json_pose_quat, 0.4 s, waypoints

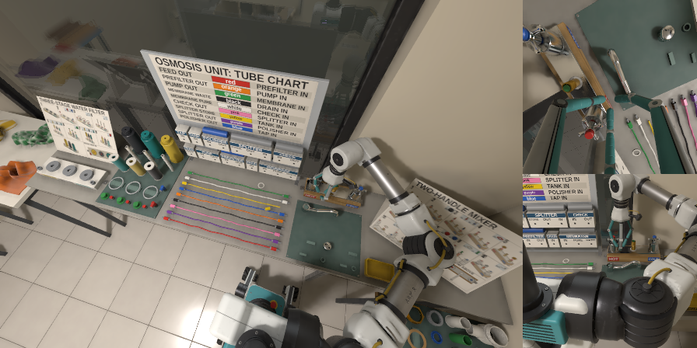R 578 -86 112, -1 3 -100, -64 77 3, 21, tips 0 -17 199, 15 9 200, -15 9 200. Base. Camera 99 18 975, 47 19 -86, 36 -93 0
{"arm": {"position": [0.578, -0.086, 0.112], "rotation": [0.000, -0.338, 0.941, 0.015], "gripper": 0.021, "thumb": [0.000, -0.017, 0.199], "index": [0.015, 0.009, 0.200], "middle": [-0.015, 0.009, 0.200]}, "base": [0.000, 0.000, 0.000]}

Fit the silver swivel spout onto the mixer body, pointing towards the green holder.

{"arm": {"position": [0.527, -0.043, 0.085], "rotation": [0.001, -0.582, 0.813, 0.003], "gripper": 0.045, "thumb": [0.000, -0.029, 0.199], "index": [0.025, 0.015, 0.200], "middle": [-0.025, 0.015, 0.200]}}
